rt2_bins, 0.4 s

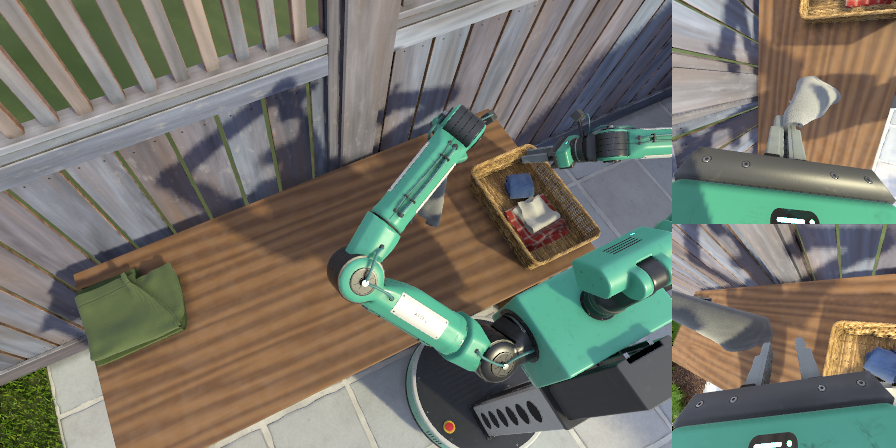R 480 -161 1207, 56 50 -66, 38 -86 -33, 31. L 537 140 1350, 34 -15 -93, -93 12 -36, 3. Base. Camera 46 667 2326, 39 -19 -90, -43 -90 1

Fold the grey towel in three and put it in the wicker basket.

0 125 138 106 140 90 161 183 128 128 128 128 128 128 253 128 128 128
